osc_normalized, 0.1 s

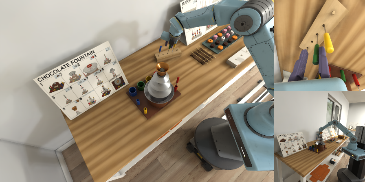R 447 -517 899, 5 -18 -98, -89 45 -12, 27. Camera 659 190 1555, 4 -50 -87, -100 4 -7

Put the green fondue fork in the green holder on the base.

[0.000, 0.001, 0.000, -0.014, 0.001, 0.000, 1.00]
